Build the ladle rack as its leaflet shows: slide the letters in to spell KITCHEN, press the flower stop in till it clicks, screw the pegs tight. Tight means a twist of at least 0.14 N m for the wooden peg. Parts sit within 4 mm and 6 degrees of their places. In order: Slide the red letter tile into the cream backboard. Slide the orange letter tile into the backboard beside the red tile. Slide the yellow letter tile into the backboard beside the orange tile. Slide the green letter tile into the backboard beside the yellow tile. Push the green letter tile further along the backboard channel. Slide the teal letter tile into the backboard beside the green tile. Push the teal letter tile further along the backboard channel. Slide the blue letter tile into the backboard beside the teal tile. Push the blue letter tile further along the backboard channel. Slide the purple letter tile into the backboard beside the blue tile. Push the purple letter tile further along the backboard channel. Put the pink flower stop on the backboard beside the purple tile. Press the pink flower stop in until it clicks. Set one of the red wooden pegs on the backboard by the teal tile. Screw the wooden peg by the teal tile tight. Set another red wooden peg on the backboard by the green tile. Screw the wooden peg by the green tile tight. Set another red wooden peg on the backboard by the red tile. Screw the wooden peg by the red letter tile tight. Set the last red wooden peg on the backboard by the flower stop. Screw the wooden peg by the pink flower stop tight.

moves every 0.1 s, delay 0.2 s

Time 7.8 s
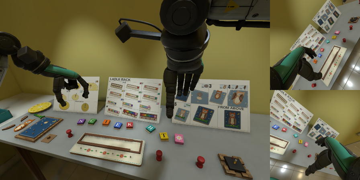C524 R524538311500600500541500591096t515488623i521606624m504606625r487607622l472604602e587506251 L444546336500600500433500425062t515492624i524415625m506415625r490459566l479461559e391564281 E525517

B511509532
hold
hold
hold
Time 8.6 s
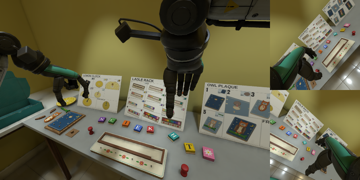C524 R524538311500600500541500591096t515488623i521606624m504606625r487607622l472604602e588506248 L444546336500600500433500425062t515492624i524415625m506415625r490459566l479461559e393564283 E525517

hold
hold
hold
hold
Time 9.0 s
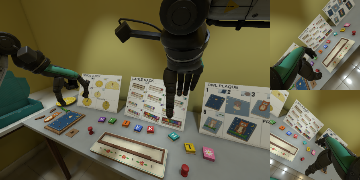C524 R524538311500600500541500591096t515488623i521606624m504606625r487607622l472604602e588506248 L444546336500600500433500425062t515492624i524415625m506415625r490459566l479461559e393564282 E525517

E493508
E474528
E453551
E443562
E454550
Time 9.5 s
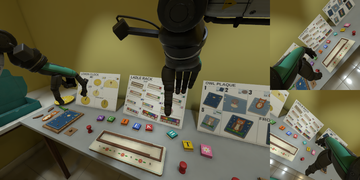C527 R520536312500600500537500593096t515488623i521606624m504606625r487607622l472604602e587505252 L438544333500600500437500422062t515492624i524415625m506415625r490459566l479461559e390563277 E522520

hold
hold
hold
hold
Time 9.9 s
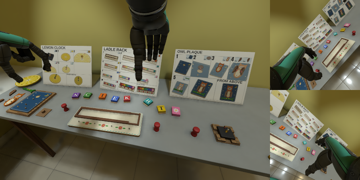C539 R504531316500600500520500598096t515488623i521606624m504606625r487607622l472604602e580499268 L419539322500600500452500412062t515492624i524415625m506415625r490459566l479461559e382557258 E512531

hold
hold
R512502497500502500500 L507507507500498500500e496495494
R525505495500505500500 L515515515500496500500e495493493
R540508492500508500500 L524524522500495500500e496493495
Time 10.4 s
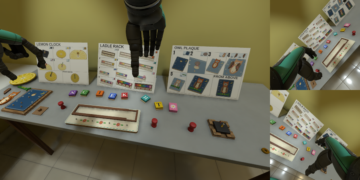C539 R504531315500600500520500598096t515488623i521606624m504606625r487607622l472604602e581499269 L420540322500600500453500411062t515492624i524415625m506415625r490459566l479461559e381556256 E511532

R548509490500510500500 L530529528501493500500e497491499
R553510489499510500500 L532533531501492500500e497485502
R553510489499510500500 L532533531501492500500e500485509
R553510489499511500500 L531533531501492500500e506494518
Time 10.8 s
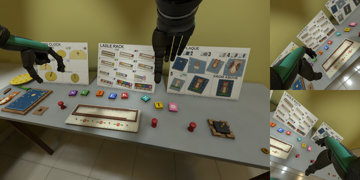C539 R522534312500600501532500595096t515488623i521606624m504606625r487607622l472604602e595502262 L430551332500600499462499408062t515492624i524415625m506414625r490459566l479461559e379551256 E511532

R552510488500511499500 L531534532501492499500e515512527
R552510489500510499500 L532534532501492499500
R552510489499510499500 L533535532501492500500
R553511489499510500500 L533534531501492500500
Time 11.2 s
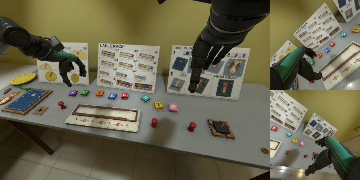C539 R544539308500600501546499589096t515488623i521606624m504606625r487607622l472604602e610508251 L443565345500600499472499404062t515492624i524415625m506414625r490459566l479461559e385554266 E511532

R553511488499511500500 L533534531501492500500
R553510488500511500500 L533534531501492500500
R552509489500511499500 L533534531501492500500
R552510489500510499500 L532534531501492500500
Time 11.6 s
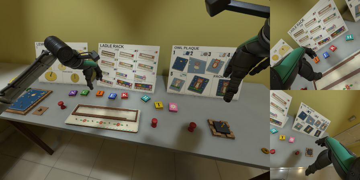C539 R566543303499600500559500581096t515488623i521606624m504606625r487607622l472604602e621516236 L456579358500600499482499402062t515492624i524415625m506414625r490459566l479461559e398564277 E511532

R552511489499510499500 L532535531501492500500
R552511489499510500500 L532536530501492500500
R552510489500511500500 L531536528501492500500
R552510489500511499500 L527536524501492500500
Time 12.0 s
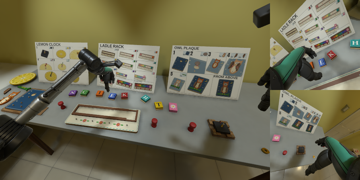C539 R588548299499600500570500572096t515488623i521606624m504606625r487607622l472604602e627524221 L470593370500600499493499400062t515492624i524415625m506414625r490459566l479461559e413570286 E511532

R552510489500510499500 L521534520501493500500
R548509489500510500500 L513530513
R542508490500509500500 L507524507
R533506492500507499500 L503514502501499500500
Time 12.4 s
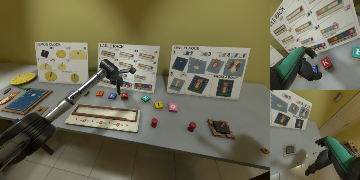C539 R609552295499600500580501561096t515488623i521606624m504606625r487607622l472604602e628530207 L478606379500600499502499400062t515492624i524415625m506414625r490459566l479461559e424574289 E511532

R524504495500505499500
R513502497
R504501499
hold
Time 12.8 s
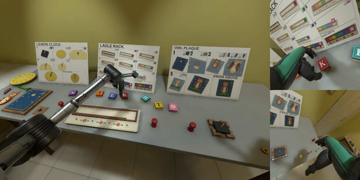C539 R620554292500600500584500554096t515488623i521606624m504606625r487607622l472604602e628532202 L479610379500600500503500400062t515492624i524415625m506414625r490459566l479461559e425575289 E511532

hold
hold
L505503501500500501500
L510507501500499501500
L511511500499499501500
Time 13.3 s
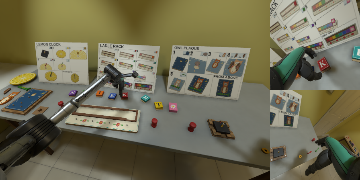C539 R620554292500600500584500554096t515488623i521606624m504606625r487607622l472604602e628532202 L479610379500600500503500400062t515492624i524415625m506414625r490459566l479461559e426575289 E511532

L506513499t500497500i500503500m500503500
L502511500t500491500i500509500m500508500
L500508500t500488500i500512500m500512500
L500504500t500489500i500512500m500512500
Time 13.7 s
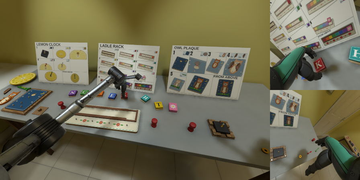C539 R620554292500600500584500554096t515488623i521606624m504606625r487607622l472604602e628532202 L483615379499600499504499400059t515490624i524416625m506416625r490459566l479461559e429576289 E511532

L500503499t500499500i500501500m500501500
Lt500496499i500501499m500501499r500500499
Lt501491498i499503499m500502498r500500497l500500498
Lt501489498i499505499m500505498l501500497
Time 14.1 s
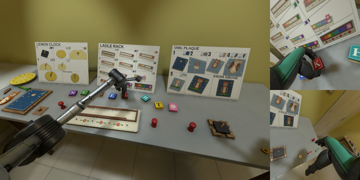C539 R620554292500600500584500554096t515488623i521606624m504606625r487607622l472604602e628532202 L483617379499600499504499400043t515483625i524425626m506425626r490459566l479461559e429577289 E511532

Li499506500m500506499r500500497
L500497500i500507499r500500497l501499497
L500487500
L501475497t500490499r500500497l500500498
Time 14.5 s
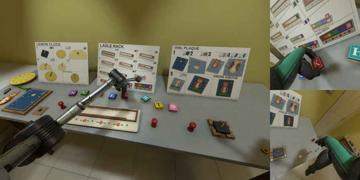C539 R620554292500600500584500554096t515488623i521606624m504606625r487607622l472604602e628532202 L483617379499600499504499400040t515480624i523426625m506425625r490460563l479461557e429577289 E511532

L505465485501503500500i499505499r500499497l500500498e489492502
L509463472501505500500
L512471459500506500500
L514484451499507500500r500499498l500499498
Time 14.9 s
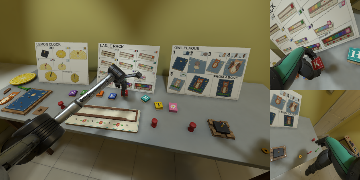C539 R620554292500600500584500554096t515488623i521606624m504606625r487607622l472604602e628532202 L484606375499600500501500400040t515481624i524427625m506426625r490459559l479460554e425574289 E511532

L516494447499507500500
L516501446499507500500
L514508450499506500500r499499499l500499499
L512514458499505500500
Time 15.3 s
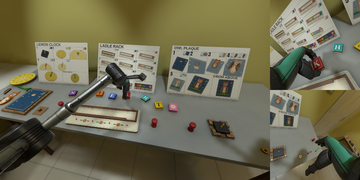C539 R620554292500600500584500554096t515488623i521606624m504606625r487607622l472604602e628532202 L490600356499600501492501400040t515481624i523426625m506426625r490458557l479459552e419578284 E511532

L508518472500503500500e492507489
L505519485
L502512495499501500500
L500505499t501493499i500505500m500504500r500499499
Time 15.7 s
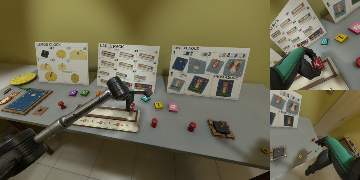C539 R620554292500600500584500554096t515488623i521606624m504606625r487607622l472604602e628532202 L494606341500600501486501401033t515476624i523429625m506428624r489458556l478459551e416582279 E511532

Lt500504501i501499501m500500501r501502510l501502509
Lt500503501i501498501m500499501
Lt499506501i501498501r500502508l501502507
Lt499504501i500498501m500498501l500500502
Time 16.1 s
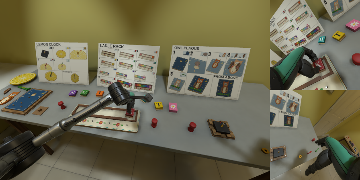C539 R620554292500600500584500554096t515488623i521606624m504606625r487607622l472604602e628532202 L494608340500600500485500401024t516471623i523432625m506432625r490459561l479460555e416582278 E511532

Lt500509500i500493500m500493500
Lt500513500i500488500m500488500
Lt500515500i500486500m500486500
Li500490500
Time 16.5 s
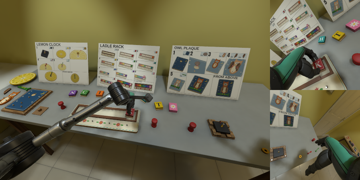C539 R620554292500600500584500554096t515488623i521606624m504606625r487607622l472604602e628532202 L494608340500600500486500401037t515479624i524427626m506427625r490460566l479461559e416582278 E511532

hold
hold
hold
hold
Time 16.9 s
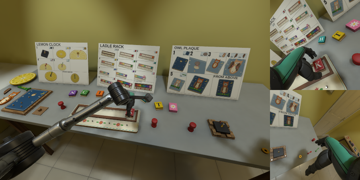C539 R620554292500600500584500554096t515488623i521606624m504606625r487607622l472604602e628532202 L494608340500600500486500401062t515492624i524414626m506415625r490460566l479461560e416582278 E511532

hold
L500501500503501503500
L500502500507503506500
L500504499508503507500
L500505499508503507500
L500507499505502505500
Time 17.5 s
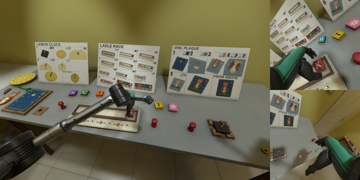C539 R620554292500600500584500554096t515488623i521606624m504606625r487607622l472604602e628532202 L494609340495600506483505402062t515492624i524414626m506415625r490460566l479461560e415582278 E511532

L499506500t500496500i500502500m500503500
L499505500t500490500i500508500m500508500
L500503500t500487500i500512500m500512500
L500502500t500488500i500512500m500512500
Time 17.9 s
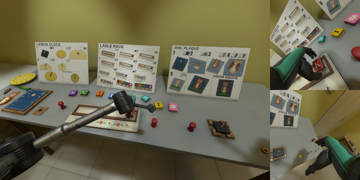C539 R620554292500600500584500554096t515488623i521606624m504606625r487607622l472604602e628532202 L493611340489599512481510402059t515490624i524415626m506416625r490460566l479461560e415582278 E511532

L500502500t500499500i500501500m500501500
Lt501496499i499501499m500502499r500500499l500500499
Lt501491498i499503499m500503498r500500497l501500497
Lt501490498i499505499m500505498
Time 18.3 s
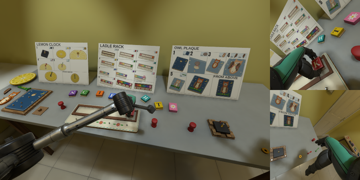C539 R620554292500600500584500554096t515488623i521606624m504606625r487607622l472604602e628532202 L493612340489599512481510402042t515482625i524424626m506424626r490460566l479461559e415583277 E511532

Lt500489499i500506500m500506499r500500497
L500498500i500506499r500500497l501500498
L501490499497500498500l500500498
L502482497493499495500t500490498r500500497l500500498
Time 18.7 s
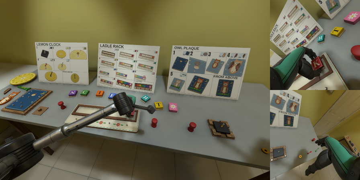C539 R620554292500600500584500554096t515488623i521606624m504606625r487607622l472604602e628532202 L493612340490599512481510402040t515480624i524425625m506425625r490460562l479461557e415583277 E511532

L503485494492498492500r500499497l500500498
L503493492493498491500
L502499494495499494500t501489498r500499498l500499498
hold
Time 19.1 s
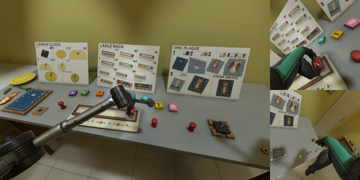C539 R620554292500600500584500554096t515488623i521606624m504606625r487607622l472604602e628532202 L495608338497600503483503402040t515480624i524425625m506425625r490460559l479461554e415582278 E511532

hold
Lr500499498l500499499
L500500499
L499505498499500497500
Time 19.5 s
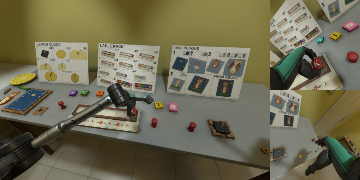C539 R620554292500600500584500554096t515488623i521606624m504606625r487607622l472604602e628532202 L495607337501600500483500401040t515480624i524425625m506425625r490459557l478460552e415582277 E511532

L499510497498500495500r499498499l500499499
L499511497
L499509499
L498506500
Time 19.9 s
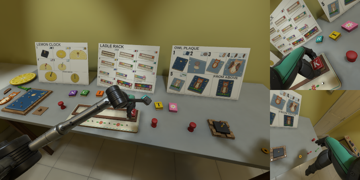C539 R620554292500600500584500554096t515488623i521606624m504606625r487607622l472604602e628532202 L495610336505600498483499401040t515480624i524425625m506425625r490457556l478458551e414583275 E511532

L497502501
L497500501
L497500501499500501500
L499502501497500504500
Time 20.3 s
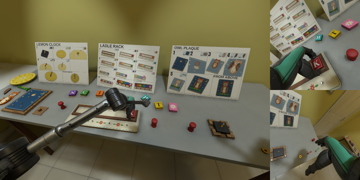C539 R620554292500600500584500554096t515488623i521606624m504606625r487607622l472604602e628532202 L494612336505600498483499401040t515480624i524425625m506425625r489457556l478458551e413584274 E511532

L501503501496500506500
L503502502497500505500
L502501503
L501500503501500500500
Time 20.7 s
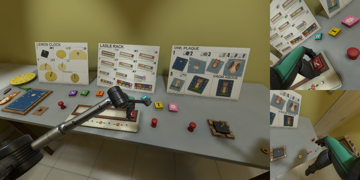C539 R620554292500600500584500554096t515488623i521606624m504606625r487607622l472604602e628532202 L494613337499600494483494402040t515480624i524425625m506425625r489457556l478458551e416583277 E511532

L501500502
L501500501503500499500
L501501499505500499500
hold
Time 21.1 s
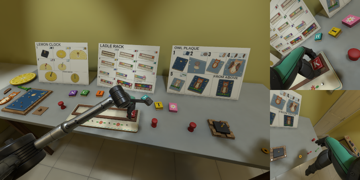C539 R620554292500600500584500554096t515488623i521606624m504606625r487607622l472604602e628532202 L495613338499600496483496401040t515480624i524425625m506426625r489457556l478458551e416583277 E511532

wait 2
Lt501492499i500503500m500504499
Lt500497500i500501500m500501500
Lt500501500i500499500m500499500
Lt500501500i500499500m500499500
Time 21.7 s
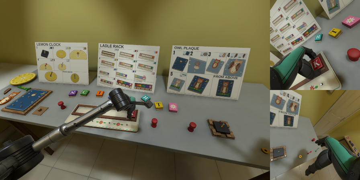C539 R620554292500600500584500554096t515488623i521606624m504606625r487607622l472604602e628532202 L495613338500600499483499401040t515481624i524425625m506425625r489457556l478458551e415584276 E511532

Lt500502500i500498500m500498500
Lt500502500i500497500m500497500
Lt500504500i500495500m500496500
Li500497500
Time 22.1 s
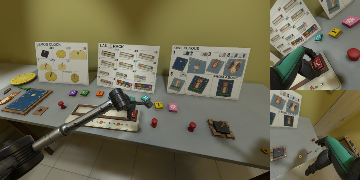C539 R620554292500600500584500554096t515488623i521606624m504606625r487607622l472604602e628532202 L495613338500600499483499401045t515483625i524423625m506423625r489457556l478458551e415584276 E511532

Li500499500
hold
L501499499t500503500i500499500m500498500r500501501l500501501
L505496499500499499500t500503500i500498500m500497500r500501502l500500503
L510494499t500503500i500497500r500502506l500501504
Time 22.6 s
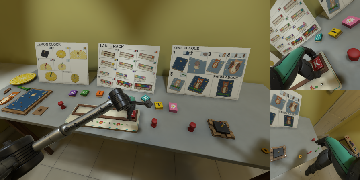C539 R620554292500600500584500554096t515488623i521606624m504606625r487607622l472604602e628532202 L495613338500600499483499401051t515486625i524420625m506420625r490457556l478458551e415584276 E511532

L518494500500499499500r500501504l501502506e514500508
L523497502r500502506e518501510
L519499510r500501505l501501502
L510500519l501500502
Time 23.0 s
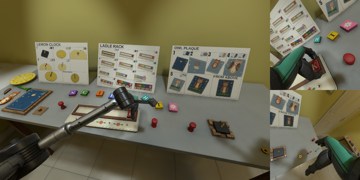C539 R620554292500600500584500554096t515488623i521606624m504606625r487607622l472604602e628532202 L501611338501600499484500401057t515489625i524417625m506417625r490459561l478460557e421584279 E511532

L500499520
L491501515r500500501
L473501511l500500501
L459500508
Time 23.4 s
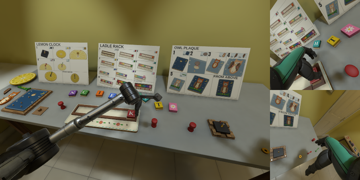C539 R620554292500600500584500554096t515488623i521606624m504606625r487607622l472604602e628532202 L503612345501600499485499401057t515489625i524417625m506417625r490460565l479460559e424583281 E511532

L456499506
L464500505
L480500503
L493500501
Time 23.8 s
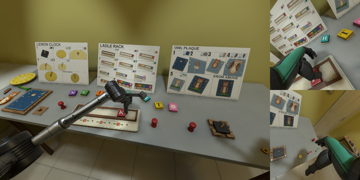C539 R620554292500600500584500554096t515488623i521606624m504606625r487607622l472604602e628532202 L487612348501600499485500401057t515489625i524417625m506417625r490460566l478461559e412581277 E511532

hold
hold
L498489501e497494504
L495478503t500503500i500497500m500497500
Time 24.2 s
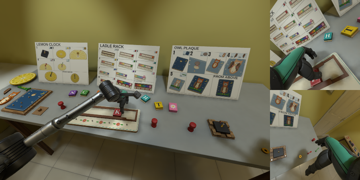C539 R620554292500600500584500554096t515488623i521606624m504606625r487607622l472604602e628532202 L485612348501600499485499401057t515489625i524417625m506417625r490460566l478461559e411580276 E511532

L484473513501499499500
L472478522
L462485528500498500500
L459491530
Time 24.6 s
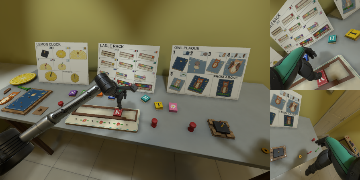C539 R620554292500600500584500554096t515488623i521606624m504606625r487607622l472604602e628532202 L479603353502600500485500401062t515492625i524415625m507415625r490460566l478461559e408576278 E511532

L458496531500498500500
L459498531
L459499531501498500500
L459500531501498500500
